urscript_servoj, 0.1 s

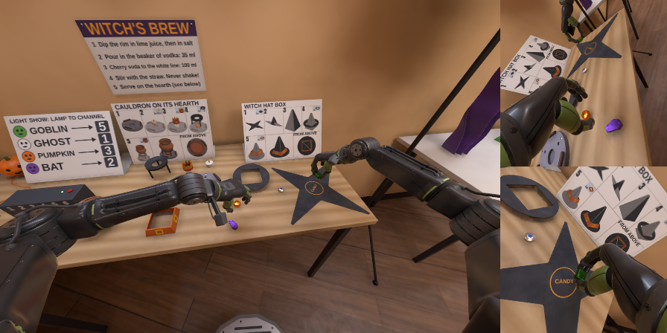R joints 69 53 -71 74 82 -51 -6, 607 -324 78, -1 1 -100, 91 40 0, 17, tips 14 30 125, 23 62 125, 6 62 124, -10 43 56, -22 42 50. L joints 67 38 -81 113 50 -51 22, 463 21 81, 16 -5 -99, -55 82 -13, 45, tips 15 -17 124, 23 -77 125, 6 -77 125, -10 -40 66, -22 -39 60. Torso joints 450. Base. Head -3 41. Camera 108 -5 577, 75 -4 -66, -5 -100 0
servoj([1.2001, 0.9258, -1.2459, 1.2985, 1.4268, -0.8926, -0.0984]) # right
rq_move(209) # right
set_thumb([0.014, 0.030, 0.125]) # right
set_index([0.023, 0.062, 0.125]) # right
set_middle([0.006, 0.062, 0.124]) # right
set_ring([-0.010, 0.043, 0.056]) # right
set_little([-0.022, 0.042, 0.050]) # right
servoj([1.1661, 0.6719, -1.4105, 1.9755, 0.8787, -0.8937, 0.3874]) # left
rq_move(136) # left
set_thumb([0.015, -0.017, 0.124]) # left
set_index([0.023, -0.077, 0.125]) # left
set_middle([0.006, -0.077, 0.125]) # left
set_ring([-0.010, -0.040, 0.066]) # left
set_little([-0.022, -0.039, 0.060]) # left
set_torso([0.450])
set_base([0.000, 0.000, 0.0000])
set_head([-0.0490, 0.7214])

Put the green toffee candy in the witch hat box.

servoj([1.1993, 0.9252, -1.2463, 1.2977, 1.4263, -0.8917, -0.0986]) # right
rq_move(248) # right
set_thumb([0.016, 0.040, 0.122]) # right
set_index([0.023, 0.057, 0.124]) # right
set_middle([0.006, 0.057, 0.122]) # right
set_ring([-0.010, 0.043, 0.055]) # right
set_little([-0.021, 0.042, 0.050]) # right
servoj([1.1580, 0.6896, -1.3857, 2.0101, 0.9534, -0.9919, 0.4200]) # left
rq_move(137) # left
set_little([-0.021, -0.039, 0.060]) # left
